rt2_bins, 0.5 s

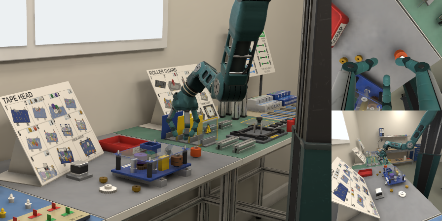R 273 -417 941, 0 0 -100, -95 30 0, 48, tips 0 -33 153, 28 16 152, -28 16 153. Base. Camera 201 1552 1401, 7 -98 -19, -100 -8 3

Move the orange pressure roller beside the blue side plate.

0 99 118 116 128 128 128 171 128 128 128 128 128 128 128 128 128 128 128 128
